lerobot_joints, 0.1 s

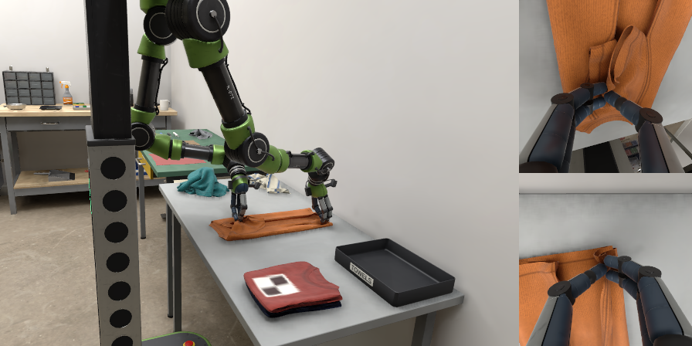R joints -17 21 62 27 -65 93, 616 -51 828, 24 -20 -95, 0 -98 20, 0, tips 0 -7 143, 12 7 145, -12 7 145. L joints -13 -18 101 58 -78 93, 312 31 835, -7 -30 -95, 0 -95 30, 0, tips 0 7 143, 12 -6 146, -12 -6 145. Torso joints 733. Base. Camera -185 -1202 1372, 40 88 -27, 91 -40 5
{"right_j1.pos": -16.7, "right_j2.pos": 20.8, "right_j3.pos": 61.8, "right_j4.pos": 26.7, "right_j5.pos": -65.0, "right_j6.pos": 92.8, "right_grip.pos": 0, "right_thumb_x.pos": 0.0, "right_thumb_y.pos": -6.7, "right_thumb_z.pos": 142.8, "right_index_x.pos": 11.5, "right_index_y.pos": 6.7, "right_index_z.pos": 145.0, "right_middle_x.pos": -11.5, "right_middle_y.pos": 6.6, "right_middle_z.pos": 144.8, "left_j1.pos": -12.7, "left_j2.pos": -18.4, "left_j3.pos": 101.2, "left_j4.pos": 58.3, "left_j5.pos": -78.5, "left_j6.pos": 93.1, "left_grip.pos": 0, "left_thumb_x.pos": 0.0, "left_thumb_y.pos": 6.8, "left_thumb_z.pos": 143.5, "left_index_x.pos": 11.5, "left_index_y.pos": -6.3, "left_index_z.pos": 145.7, "left_middle_x.pos": -11.5, "left_middle_y.pos": -5.8, "left_middle_z.pos": 145.3, "t1.pos": 733.1, "forward.pos": 0.0, "left.pos": 0.0, "turn_left.pos": 0.0}

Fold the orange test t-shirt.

{"right_j1.pos": -14.5, "right_j2.pos": 20.6, "right_j3.pos": 61.6, "right_j4.pos": 29.4, "right_j5.pos": -66.1, "right_j6.pos": 90.7, "right_grip.pos": 0, "right_thumb_x.pos": 0.0, "right_thumb_y.pos": -1.9, "right_thumb_z.pos": 140.8, "right_index_x.pos": 11.5, "right_index_y.pos": 2.0, "right_index_z.pos": 143.0, "right_middle_x.pos": -11.5, "right_middle_y.pos": 2.6, "right_middle_z.pos": 143.0, "left_j1.pos": -14.6, "left_j2.pos": -19.0, "left_j3.pos": 102.2, "left_j4.pos": 56.2, "left_j5.pos": -76.4, "left_j6.pos": 94.2, "left_grip.pos": 0, "left_thumb_x.pos": 0.0, "left_thumb_y.pos": 0.4, "left_thumb_z.pos": 140.7, "left_index_x.pos": 11.5, "left_index_y.pos": -0.5, "left_index_z.pos": 143.4, "left_middle_x.pos": -11.5, "left_middle_y.pos": -1.2, "left_middle_z.pos": 143.4, "t1.pos": 733.1, "forward.pos": 0.0, "left.pos": 0.0, "turn_left.pos": 0.0}
